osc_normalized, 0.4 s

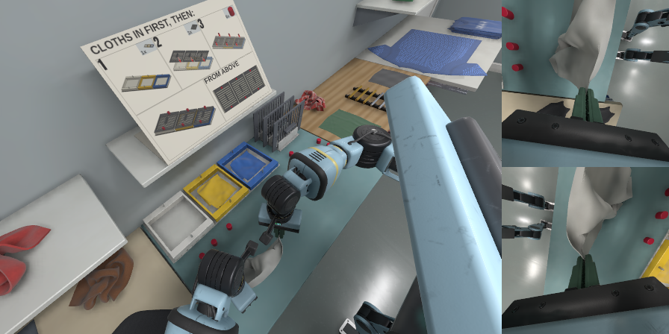R 458 32 165, -2 3 -100, 88 48 0, 2. L 433 223 165, -1 -6 -100, -100 8 1, 2. Base. Camera 281 257 821, 50 -42 -76, -72 -69 -9

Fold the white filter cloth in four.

[-0.100, -0.171, 0.249, 0.023, 0.019, -0.308, 0.99, -0.037, -0.123, 0.246, -0.025, 0.001, 0.060, 0.99, 0.000, 0.000, 0.000]
